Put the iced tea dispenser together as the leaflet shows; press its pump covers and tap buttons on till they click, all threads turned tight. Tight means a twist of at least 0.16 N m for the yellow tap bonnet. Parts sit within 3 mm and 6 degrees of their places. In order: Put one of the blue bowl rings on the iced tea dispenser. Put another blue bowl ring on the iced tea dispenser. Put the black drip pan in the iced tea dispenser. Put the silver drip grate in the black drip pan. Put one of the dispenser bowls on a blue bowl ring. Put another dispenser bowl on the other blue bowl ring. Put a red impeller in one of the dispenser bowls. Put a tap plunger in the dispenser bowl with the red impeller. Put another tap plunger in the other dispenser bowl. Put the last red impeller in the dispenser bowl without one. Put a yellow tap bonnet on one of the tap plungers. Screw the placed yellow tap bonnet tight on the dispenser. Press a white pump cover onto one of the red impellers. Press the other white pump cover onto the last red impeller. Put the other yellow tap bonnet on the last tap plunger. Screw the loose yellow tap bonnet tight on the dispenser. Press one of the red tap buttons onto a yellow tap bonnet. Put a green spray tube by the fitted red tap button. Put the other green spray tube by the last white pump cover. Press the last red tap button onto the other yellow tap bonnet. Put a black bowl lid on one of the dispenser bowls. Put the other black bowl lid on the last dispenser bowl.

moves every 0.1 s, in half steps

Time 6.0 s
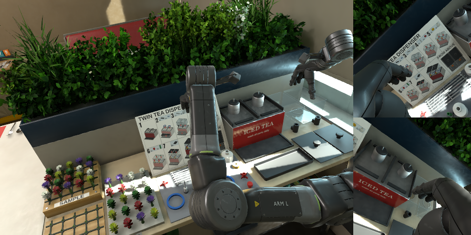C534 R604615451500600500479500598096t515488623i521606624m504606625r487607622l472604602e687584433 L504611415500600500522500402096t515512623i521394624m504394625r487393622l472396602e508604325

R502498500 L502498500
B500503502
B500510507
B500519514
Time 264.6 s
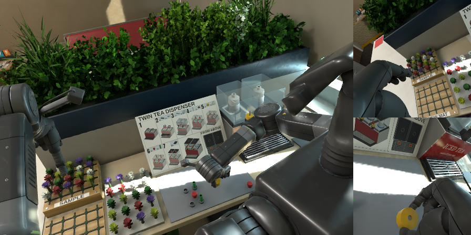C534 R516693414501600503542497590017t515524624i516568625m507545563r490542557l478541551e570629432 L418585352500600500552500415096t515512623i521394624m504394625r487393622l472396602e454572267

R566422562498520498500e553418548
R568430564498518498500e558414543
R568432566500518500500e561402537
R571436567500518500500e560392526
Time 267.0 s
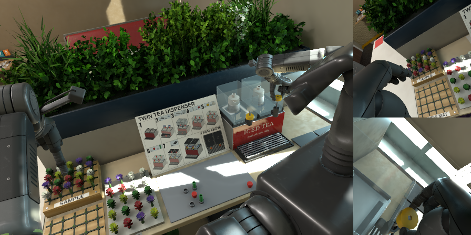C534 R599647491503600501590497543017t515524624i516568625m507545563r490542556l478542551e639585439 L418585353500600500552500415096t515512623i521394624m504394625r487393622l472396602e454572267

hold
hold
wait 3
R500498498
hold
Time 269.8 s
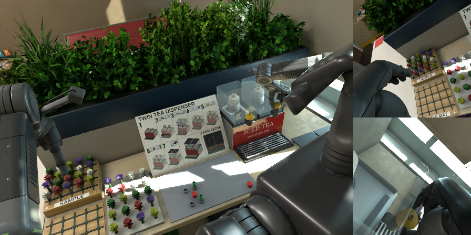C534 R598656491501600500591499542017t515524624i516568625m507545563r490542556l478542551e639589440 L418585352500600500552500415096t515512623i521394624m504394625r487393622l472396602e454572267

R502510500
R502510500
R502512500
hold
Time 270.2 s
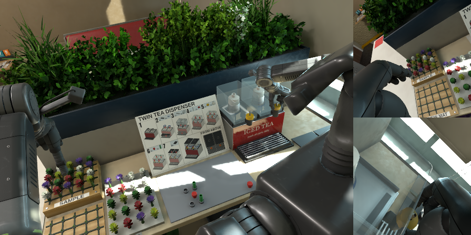C534 R598659491501600500591499542017t515524624i516568625m507545563r490542556l478542551e639590440 L418585352500600500552500415096t515512623i521394624m504394625r487393622l472396602e454572267

R500504502
R502498500
hold
hold
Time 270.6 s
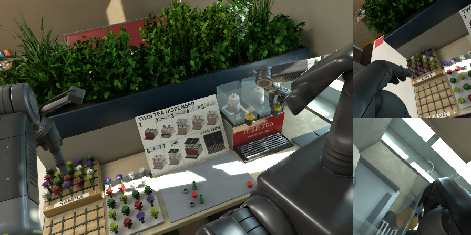C534 R598659490501600500591499542017t515525624i516569625m507545563r490542556l478542551e639590440 L418585352500600500552500415096t515512623i521394624m504394625r487393622l472396602e454572267

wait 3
R500500502t501515496i502485496m500500501r500500501l500500501
Rt500500499i500500499m500500502
Rt500495500i501505500m500500503r500499502l500499502
Rt495496500i505504500r500499502
Rt488500500i512500500m500500502r500499503l501499502
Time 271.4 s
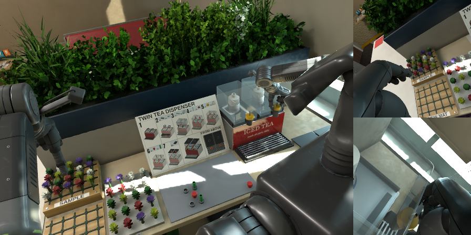C534 R598659491501600500591499542022t514521624i517572625m507545565r490541558l478541552e639590440 L418585352500600500552500415096t515512623i521394624m504394625r487393622l472396602e454572267

Rt482506500i516494500m500500502
Rt485509500i514492500r500500502
Rt494511500i506490499m500500502l500500501
R500498500t506514500i497486498r500500501
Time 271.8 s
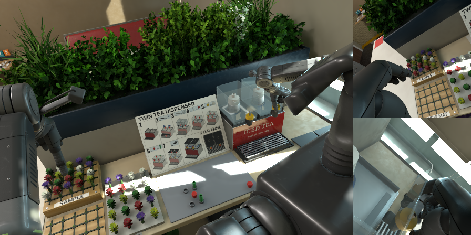C534 R599659490501600501591499542011t496528624i534565625m507545568r490541560l478541554e639590440 L418585352500600500552500415096t515512623i521394624m504394625r487393622l472396602e454572267

Rt513517499i491483496l500500501
R496498503500498500500t515511500r500500501
Rt515510499i491486495
Rt516510498m500500501
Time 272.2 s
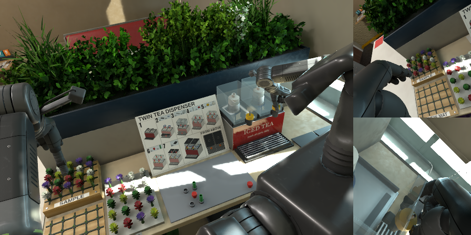C534 R599659490501600501591499542005t500533624i531562626m506545568r490541561l478541555e639590440 L418585352500600500552500415096t515512623i521394624m504394625r487393622l472396602e454572267

Rt516511497i491486494
Rt517512496i491486493
Rt517513496i491485494
Rt517515495i492485494r500500501
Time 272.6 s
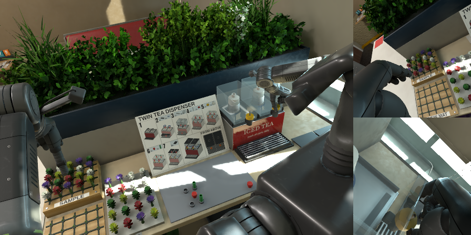C534 R599659490501600501591499542012t504528624i524566625m506545569r490541562l478541555e639590440 L418585352500600500552500415096t515512623i521394624m504394625r487393622l472396602e454572267

Rt516517495i493484495l500500501
Rt515519494
Rt508500500i496501500
Rt506497500i499504500
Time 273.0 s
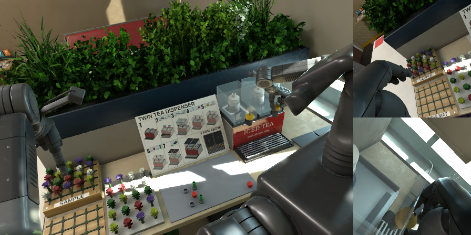C534 R598659490501600500590499543016t513525624i515568625m507545569r490541562l478541556e639590440 L418585352500600500552500415096t515512623i521394624m504394625r487393622l472396602e454572267

R499498504t504496500i499505500
Rt499497500i502503500
Rt490499500i509501500
Rt483504500i517496500
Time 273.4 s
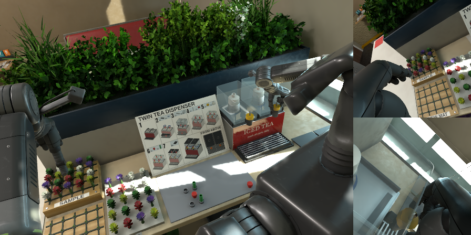C534 R598659491501600501590499543023t513520625i517573626m507545569r490541562l478541556e639590440 L418585353500600500552500415096t515512623i521394624m504394625r487393622l472396602e454572267

Rt482509500i518492500
Rt489510499i511491499
Rt500513499i500488498
Rt511516498i493484496
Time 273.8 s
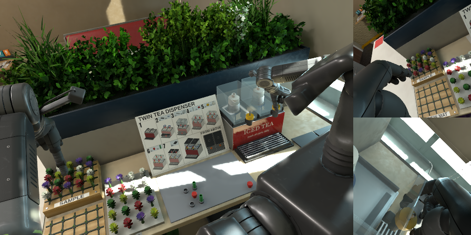C534 R599659490501600501591499542008t497531624i533564625m507545569r490541562l478541556e639590440 L418585352500600500552500415096t515512623i521394624m504394625r487393622l472396602e454572267

Rt513517498i490482495
Rt515510500i492486496
Rt515509499i491486495
Rt516510498
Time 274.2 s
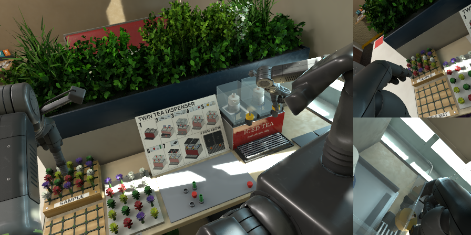C534 R599659490501600501591499542006t500532624i531562626m507545569r490541562l478541556e639590440 L418585352500600500552500415096t515512623i521394624m504394625r487393622l472396602e454572267

Rt517511497i491486494
Rt517513496i491486494
Rt517514495i491485493
Rt516516495i492484494
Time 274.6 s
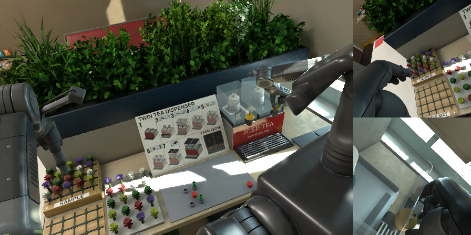C534 R599659490501600501591499542013t506527624i522566626m507545569r490541562l478541556e639590440 L418585352500600500552500415096t515512623i521394624m504394625r487393622l472396602e454572267

Rt515518494
hold
Rt506499500i498503500
R499498504t504496500i499506500
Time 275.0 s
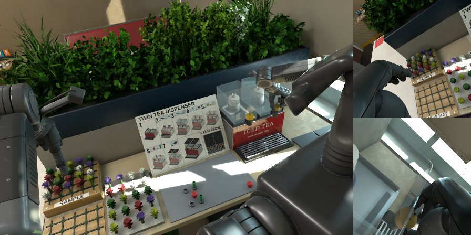C534 R598659490501600500590499543017t514524624i515568625m507545569r490541562l478541556e639590440 L418585352500600500552500415096t515512623i521394624m504394625r487393622l472396602e454572267

Rt502496500i500506500
Rt495498500i507503500
Rt486502500i514498500
Rt481507500i518492500
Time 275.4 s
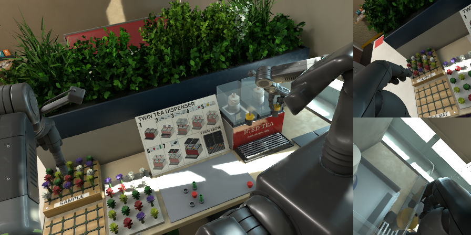C534 R598659491501600501590499543023t513521624i519573625m507545569r490541562l478541556e639590440 L418585353500600500552500415096t515512623i521394624m504394625r487393622l472396602e454572267

Rt485510500i513491500
Rt495511499i504489499
Rt507515499i495486497
Rt513517498i491483495
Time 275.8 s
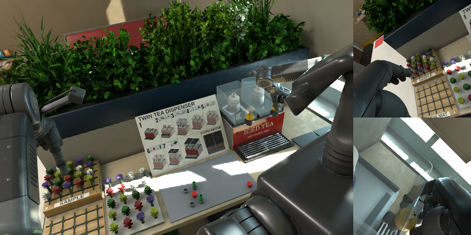C534 R599659490501600501591499542006t498532624i533562625m507545569r490541562l478541556e639590440 L418585352500600500552500415096t515512623i521394624m504394625r487393622l472396602e454572267

Rt515510500i491486496
Rt516510499i492486495
Rt516510498i492486495
Rt516512497i491486494
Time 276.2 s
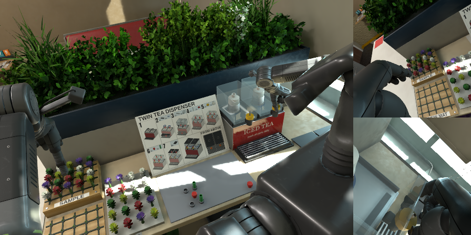C534 R599659490501600501591499542008t501531625i530563626m507545569r490541562l478541556e639590440 L418585352500600500552500415096t515512623i521394624m504394625r487393622l472396602e454572267

Rt516513496i490486494
Rt517514495
Rt516516495i493484494
Rt515518494i495483494
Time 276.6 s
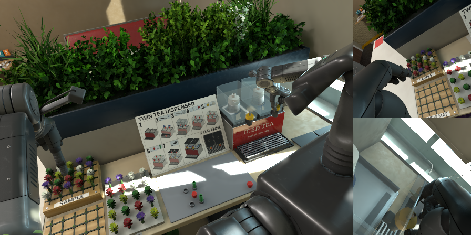C534 R599659490501600501591499542014t508526624i521567626m507545569r490541562l478541556e639590440 L418585352500600500552500415096t515512623i521394624m504394625r487393622l472396602e454572267

Rt513519494
Rt506500500i497502500
Rt504497500i498505500
Rt503496500i499506500
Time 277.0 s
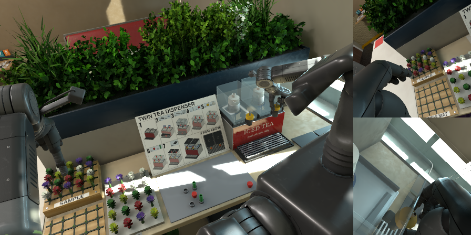C534 R598659490501600501590499543019t515523625i515570625m507545569r490541562l478541556e639590440 L418585352500600500552500415096t515512623i521394624m504394625r487393622l472396602e454572267

Rt498497500i503504500
Rt489500500i511500500
R502500500t482505500i517494500
Rt482509499i516491500
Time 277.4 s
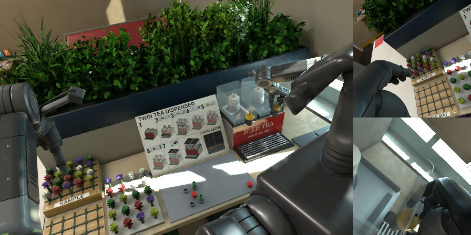C534 R598659491501600501590499543023t509520625i522573626m507545569r490541562l478541556e639590440 L418585353500600500552500415096t515512623i521394624m504394625r487393622l472396602e454572267

Rt491511499i509490499
Rt503514499i499488498
Rt512517499i492484496
Rt513516498i490482495
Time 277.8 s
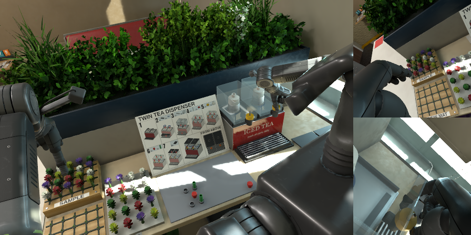C534 R599659490501600501591499542005t499533624i533562625m507545569r490541562l478541556e639590440 L418585352500600500552500415096t515512623i521394624m504394625r487393622l472396602e454572267

Rt515510499i492486495
Rt516510499i492486495
Rt517510498i491486494
Rt517512497i490486494
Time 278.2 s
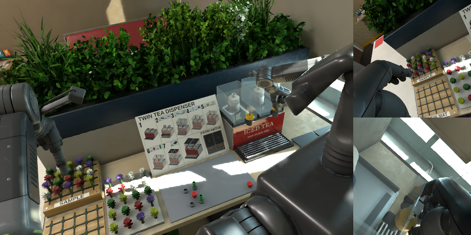C534 R599659490501600501591499542008t501531624i530563626m507545569r490541562l478541556e639590440 L418585352500600500552500415096t515512623i521394624m504394625r487393622l472396602e454572267

Rt517513496i490485494
Rt517515495i491485494
Rt516517494i493483494
Rt514519494i495483494
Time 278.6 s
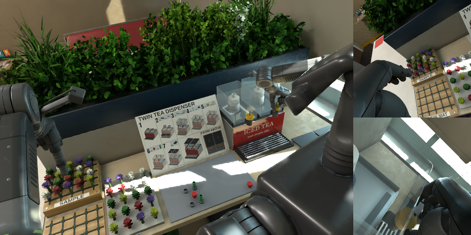C534 R599659490501600501591499543015t508526624i521567626m507545569r490541562l478541556e639590440 L418585352500600500552500415096t515512623i521394624m504394625r487393622l472396602e454572267

Rt512520494
Rt505498500i498504500
Rt503496500i499506500
Rt500496500i501505500
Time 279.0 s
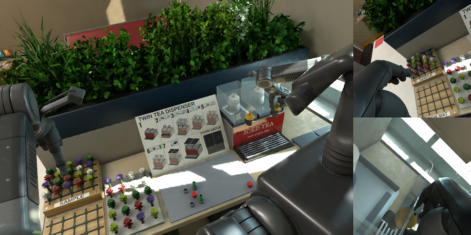C534 R598659490501600501590499543020t516522624i514570625m507545569r490541562l478541556e639590440 L418585352500600500552500415096t515512623i521394624m504394625r487393622l472396602e454572267

Rt493499500i508502500
Rt484503500i515497500
Rt481508500i518492500
Rt487510500i512491500
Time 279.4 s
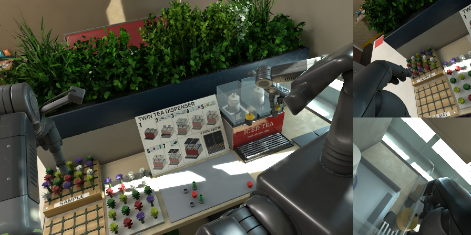C534 R598659491501600501590499543021t505522625i526571626m507545569r490541562l478541556e639590440 L418585353500600500552500415096t515512623i521394624m504394625r487393622l472396602e454572267

Rt498512500i503489499
Rt509516499i494485497
R498500502t514517497i490482494
Rt516510499i491485495
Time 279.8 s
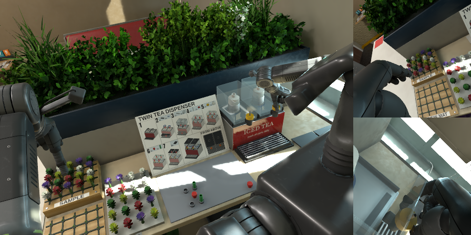C534 R599659491501600501591499542004t498534624i532562626m507545569r490541562l478541556e639590440 L418585352500600500552500415096t515512623i521394624m504394625r487393622l472396602e454572267

Rt516509499i491486495
Rt516510498i491486494
Rt516512497i491486494
Rt516514496i491485494
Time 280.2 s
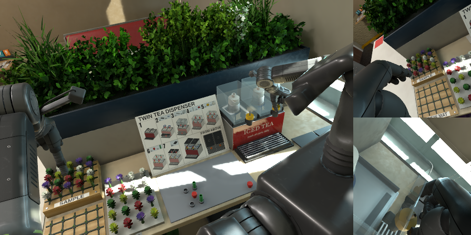C534 R599659490501600501591499542010t502529624i528564626m507545569r490541562l478541556e639590440 L418585352500600500552500415096t515512623i521394624m504394625r487393622l472396602e454572267

Rt516515495i491485494
Rt516517495i492484494
Rt515519494
Rt513520494i498482494
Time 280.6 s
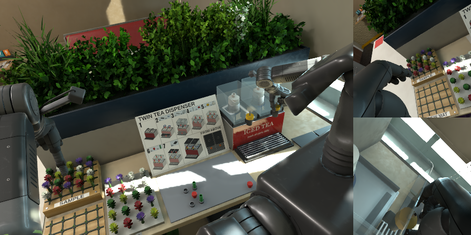C534 R598659490501600501591499543016t510525625i518567626m507545569r490541562l478541556e639590440 L418585352500600500552500415096t515512623i521394624m504394625r487393622l472396602e454572267

Rt506499500i497502500
Rt504496500i498505500
Ri499506500
Rt497498500i505503500
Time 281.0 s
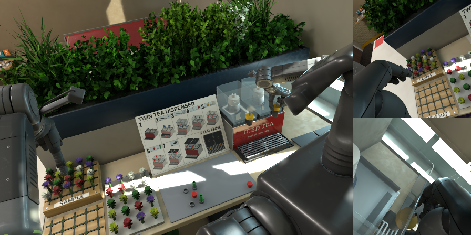C534 R598659490501600501590499543021t516521625i514571625m507545569r490541562l478541556e639590440 L418585352500600500552500415096t515512623i521394624m504394625r487393622l472396602e454572266

Rt487502500i513499500
Rt481506500i518494500
Rt483509499i515492500
Rt493511499i506490499
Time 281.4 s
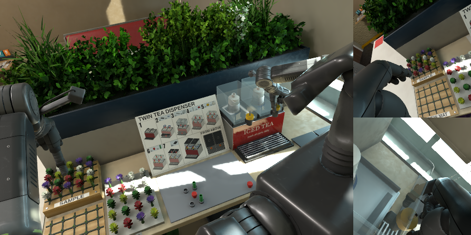C534 R598659491501600501591499542016t499525625i532568626m507545569r490541562l478541556e639590440 L418585352500600500552500415096t515512623i521394624m504394625r487393622l472396602e454572267

Rt505514499i497486497
Rt513517498i492483495
Rt515511500i491485496
Rt515510499
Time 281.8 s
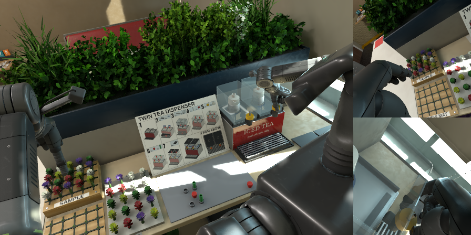C534 R599659490501600501591499542005t499533624i533562625m507545569r490541562l478541556e639590440 L418585352500600500552500415096t515512623i521394624m504394625r487393622l472396602e454572267

Rt515510499i491486495
Rt516511497i491486494
Rt517512496i491485493
Rt517513495i491485493
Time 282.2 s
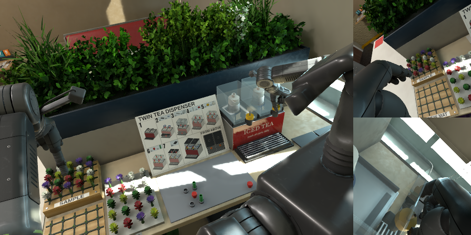C534 R599659490501600501591499542009t502530624i528564626m507545569r490541562l478541556e639590440 L418585352500600500552500415096t515512623i521394624m504394625r487393622l472396602e454572267

Rt517515495i492484494
Rt516517495i493483495
Rt514519495i496483495
Rt508500500i496501500
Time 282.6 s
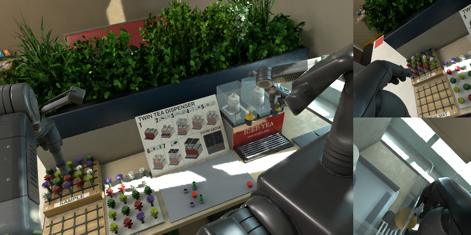C534 R598659490501600501590499543016t512524624i516568626m507545569r490541562l478541556e639590440 L418585352500600500552500415096t515512623i521394624m504394625r487393622l472396602e454572267

Rt506498500i499503500
Rt504496500i499505500
Rt499497500i502504500
Rt490500500i510501500
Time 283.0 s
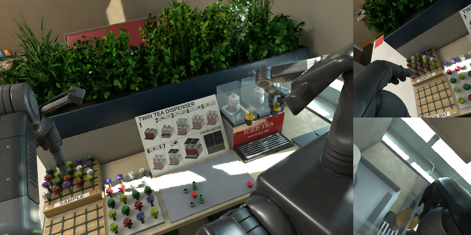C534 R598659491501600501590499543023t517521625i514573626m507545569r490541562l478541556e639590440 L418585352500600500552500415096t515512623i521394624m504394625r487393622l472396602e454572266

Rt483504500i517496500
Rt482509499i518491499
Rt489510499i510491499
Rt500513499i500488498
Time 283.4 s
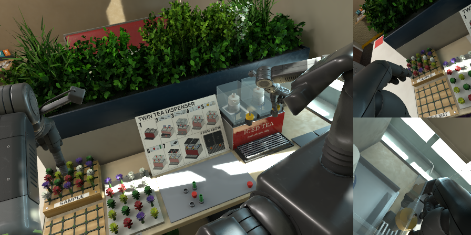C534 R598659491501600501591499542015t499526624i532567625m507545569r490541562l478541556e639590440 L418585352500600500552500415096t515512623i521394624m504394625r487393622l472396602e454572267

R498500502t510516499i493484496
Rt513517498i490482495
Rt515510500i492486496
Rt515509499i491487495
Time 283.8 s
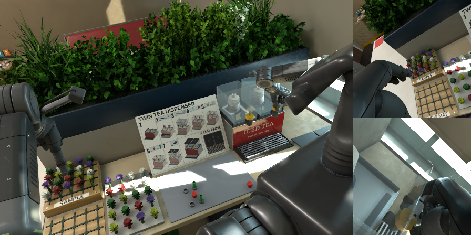C534 R599659491501600501591499542004t499534624i532562625m507545569r490541562l478541556e639590440 L418585352500600500552500415096t515512623i521394624m504394625r487393622l472396602e454572267

Rt516510498
Rt517511497i491486494
Rt517512496i491486494
Rt517514495i491485494
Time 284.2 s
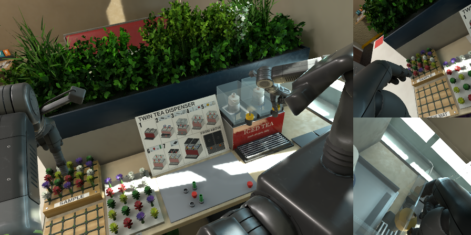C534 R599659490501600501591499542011t503529624i526565625m507545569r490541562l478541556e639590440 L418585352500600500552500415096t515512623i521394624m504394625r487393622l472396602e454572267

Rt517516495i492484494
Rt515518494
Rt513519495i498483495
Rt507499500i498503500
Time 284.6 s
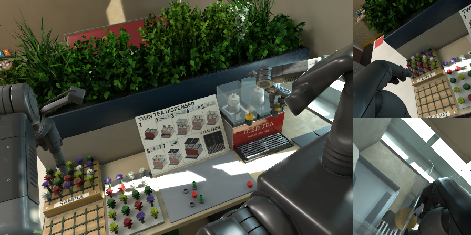C534 R598659490501600501591499542016t512525624i515567625m507545569r490541562l478541556e639590440 L418585352500600500552500415096t515512623i521394624m504394625r487393622l472396602e454572267

Rt505496500i498506500
Rt502496500i500505500
Rt495498500i507503500
Rt485502500i514498500
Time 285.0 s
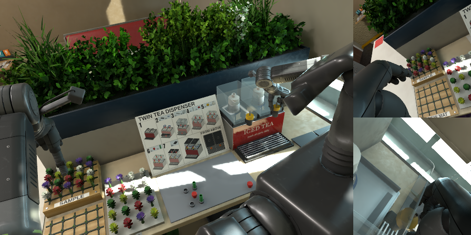C534 R598659491501600501590499543023t515521624i516573625m507545569r490541562l478541556e639590440 L418585352500600500552500415096t515512623i521394624m504394625r487393622l472396602e454572266

Rt481507500i518493500
Rt485510500i513491500
Rt496512499i505489499
Rt508515499i496486497
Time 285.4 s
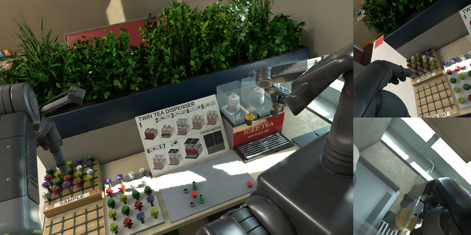C534 R598659490501600501591499542010t496529625i533564625m507545569r490541562l478541556e639590440 L418585352500600500552500415096t515512623i521394624m504394625r487393622l472396602e454572267

Rt514517498i491483495
Rt515510499i491486495
Rt515509499
Rt515509499i491486495
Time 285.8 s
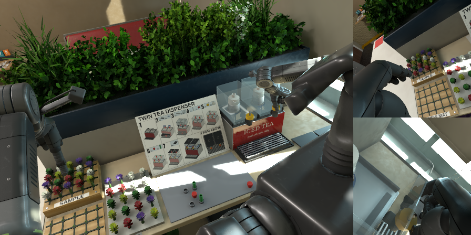C534 R599659490501600501591499542005t500533624i531562625m507545569r490541562l478541556e639590440 L418585352500600500552500415096t515512623i521394624m504394625r487393622l472396602e454572267

Rt516510497i491486494
Rt517512496i491486494
Rt517514495i491485494
Rt516516495
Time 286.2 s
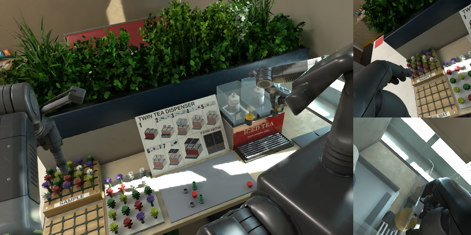C534 R599660490501600501591499542013t505527624i524566625m507545569r490541562l478541556e639590440 L418585352500600500552500415096t515512623i521394624m504394625r487393622l472396602e454572267

Rt515518494i494484494
Rt513519494
Rt507499500i496502500
Rt505497500i498505500
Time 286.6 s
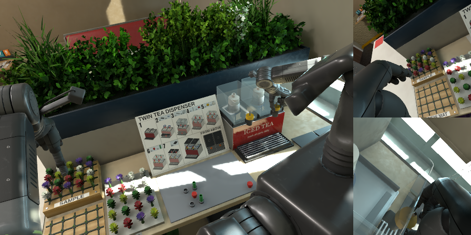C534 R598660490501600501590499543017t514524624i515568625m507545569r490541562l478541556e639590440 L418585352500600500552500415096t515512623i521394624m504394625r487393622l472396602e454572267

Rt504496500i499506500
Rt498497500i503504500
Rt489500500i511500500
Rt482505500i518494500
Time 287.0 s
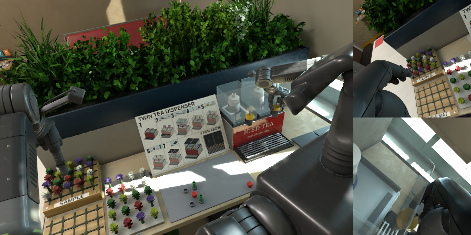C534 R598659491501600501590499543023t513520624i518573625m507545569r490541562l478541556e639590440 L418585353500600500552500415096t515512623i521394624m504394625r487393622l472396602e454572267

Rt482509500i517491500
Rt491511500i509490500
Rt503514499i498487498
Rt512517498i491484495
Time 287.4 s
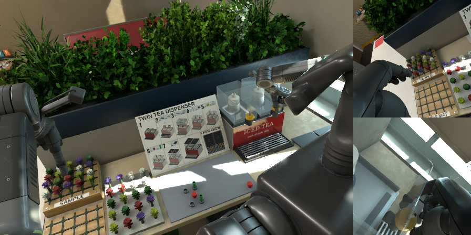C534 R599659490501600501591499542007t498532625i534563625m507545569r490541562l478541556e639590440 L418585352500600500552500415096t515512623i521394624m504394625r487393622l472396602e454572267

Rt513516497i490483494
Rt515510499i491486495
Rt516510499
Rt517510498i491486495
